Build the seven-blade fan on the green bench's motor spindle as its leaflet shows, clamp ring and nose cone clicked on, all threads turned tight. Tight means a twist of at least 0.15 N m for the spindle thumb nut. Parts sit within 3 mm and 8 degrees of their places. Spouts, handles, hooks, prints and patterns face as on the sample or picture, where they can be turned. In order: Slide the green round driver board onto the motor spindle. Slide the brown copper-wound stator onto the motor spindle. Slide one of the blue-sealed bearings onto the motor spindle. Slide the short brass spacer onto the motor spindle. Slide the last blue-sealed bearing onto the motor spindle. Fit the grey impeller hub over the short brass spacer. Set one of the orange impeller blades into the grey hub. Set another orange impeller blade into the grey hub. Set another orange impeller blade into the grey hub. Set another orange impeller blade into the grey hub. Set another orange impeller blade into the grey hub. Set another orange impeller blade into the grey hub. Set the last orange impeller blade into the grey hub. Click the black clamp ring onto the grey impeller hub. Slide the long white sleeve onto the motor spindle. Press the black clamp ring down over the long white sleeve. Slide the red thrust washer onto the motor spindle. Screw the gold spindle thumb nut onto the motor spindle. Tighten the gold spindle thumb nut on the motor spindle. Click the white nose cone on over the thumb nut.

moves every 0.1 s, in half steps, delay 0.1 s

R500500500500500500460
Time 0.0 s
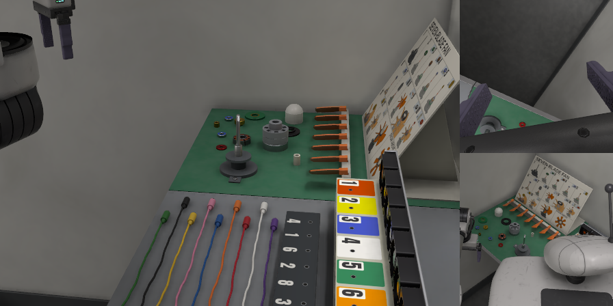C524 R405586573500600500445500583110e338554519

R507502503500500500460
R518504505500500500460e510484506
R541508511e525464514
R564512518500500500463e538464530
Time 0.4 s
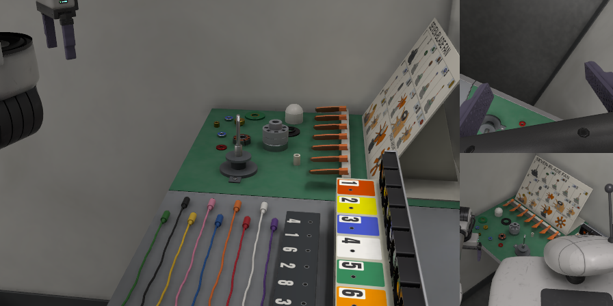C524 R409587574500600500445500583091e341551521

R587516525e553478552
R598518529e564488563
R604520529e570502570
R604520529e575516572
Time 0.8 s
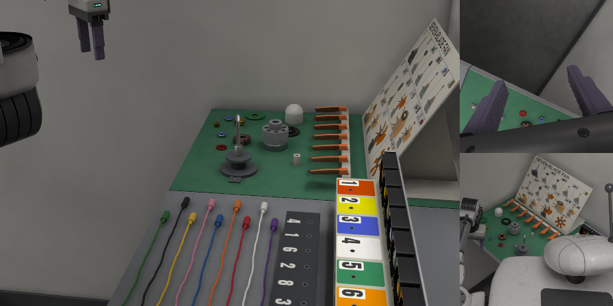C524 R428590579500600499445500583069e353548533

R606522530e579516567
R604520529e583508558
R604520529e585504552
R604520529e589504547
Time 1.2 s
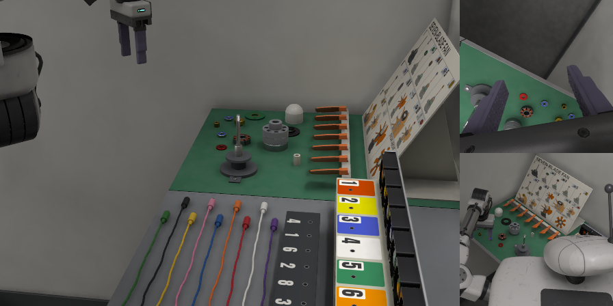C524 R449594585500600499445501583069e370550545

R601520528e587506540
R593518525e584508532
R574514520
R548508514
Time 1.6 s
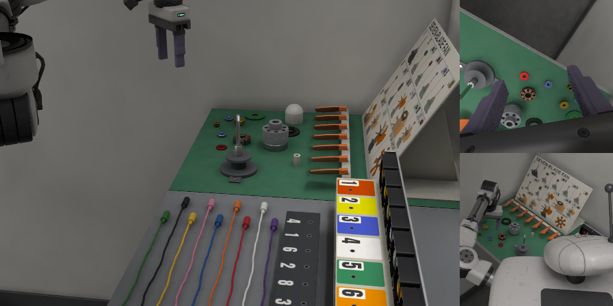C524 R468598590500600499445501583069e388551552

R525504507
hold
R502500501
hold
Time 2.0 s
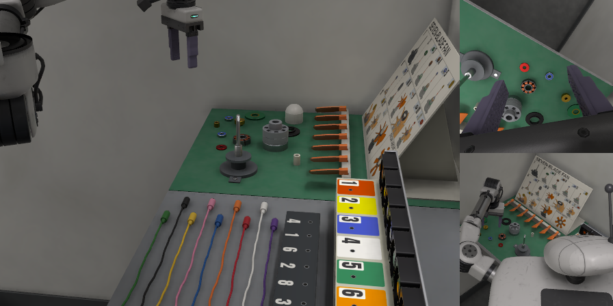C524 R471599591500600499445500583069e391552553

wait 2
B500502499
B500504497
B500508495
B500511493
B500514490
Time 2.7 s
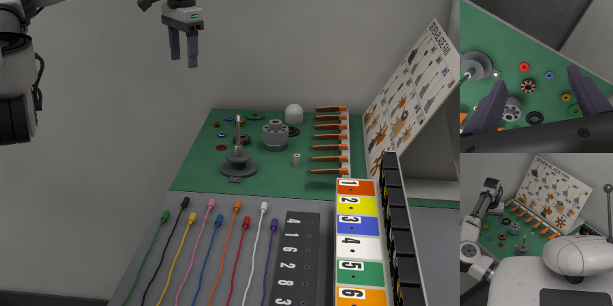C524 R471599592500600500446500584069e390552555

B499516488
B499519486
B499523485
B500526483
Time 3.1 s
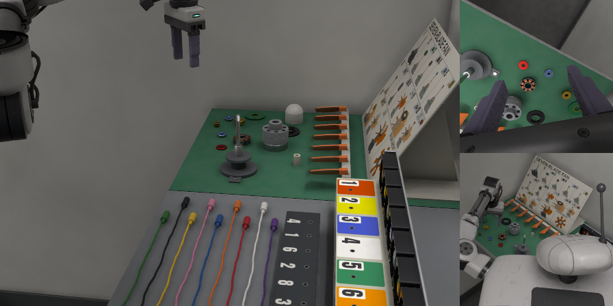C524 R473599593500600500449500586069e391552560

B500528481
B500530479
B500532478
B500535476
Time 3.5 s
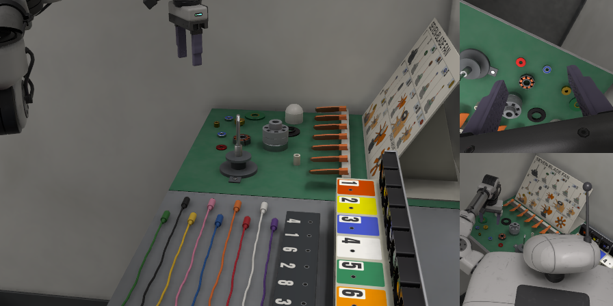C524 R475599597500600500453500588069e391552568

B499537474
B499539473
B500541472
B500543471
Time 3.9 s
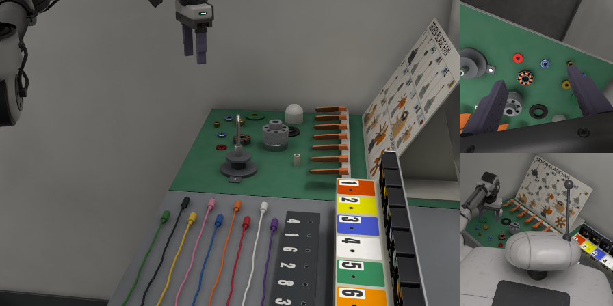C524 R478599601500600500460500592069e392552578

B500544470
B500545469
B500547468
B500548467
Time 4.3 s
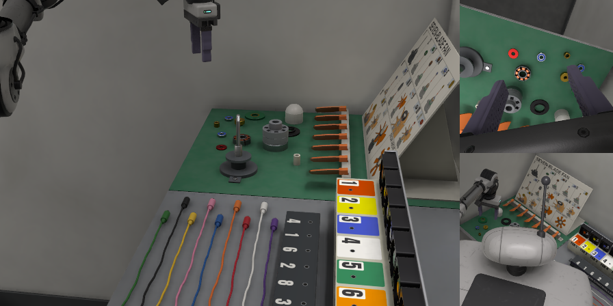C524 R482599605500600500468500595069e395552591

B500548467
B500548467
B500549466
B500549466
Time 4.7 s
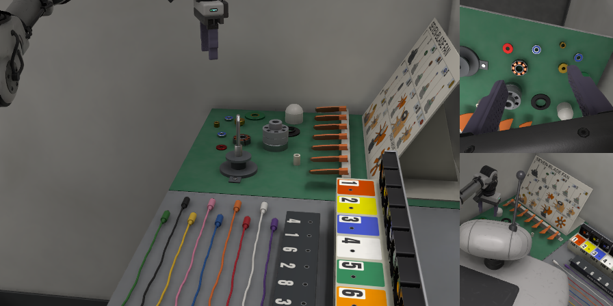C524 R486599609500600500477500597069e399552603

B500549466
B500549467
B500548467
B500548467
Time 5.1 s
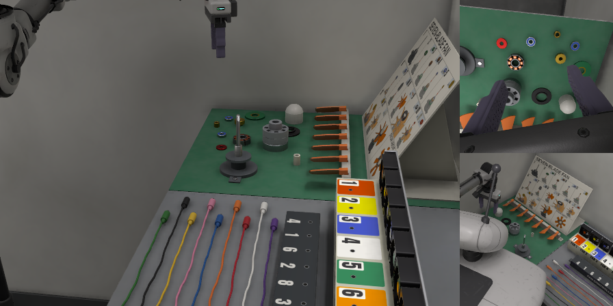C524 R492599613500600500486500599069e404552615

B500547468
B500546469
B500544470
B499543470
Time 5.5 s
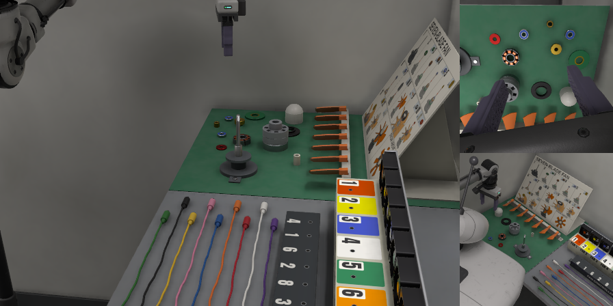C524 R497599617500600500495500600069e409552626

B499541471
B500539473
B500537474
B500536476
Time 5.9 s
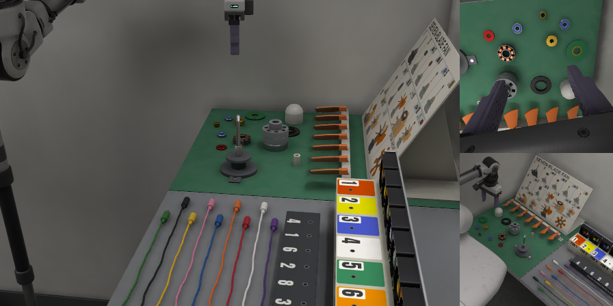C524 R502599619500600500503500600069e415552635

B499534477
B500531479
B500528480
B500526482
